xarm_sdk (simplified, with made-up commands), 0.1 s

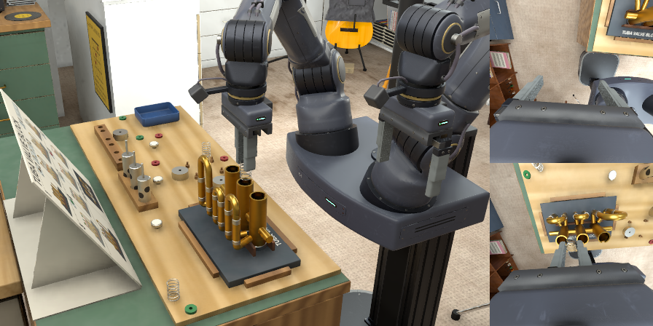R 436 145 1067, 0 0 -100, 0 -100 0, 21. L 266 377 1124, 0 0 -100, 0 -100 0, 110. Base. Camera 856 996 1583, -39 -79 -48, -90 44 1
right.set_servo_cartesian([436.1, 144.9, 1067.4, 179.8, 0.1, 0.0])
right.set_gripper_position(164)
left.set_servo_cartesian([265.8, 377.0, 1123.7, 180.0, 0.1, 0.0])
left.set_gripper_position(850)
base.move(0.0, 0.0, 0.0)

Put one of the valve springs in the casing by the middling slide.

right.set_servo_cartesian([424.2, 167.9, 1050.6, 180.0, 0.0, 0.1])
right.set_gripper_position(148)
left.set_servo_cartesian([265.8, 376.9, 1123.7, 180.0, 0.1, 0.0])
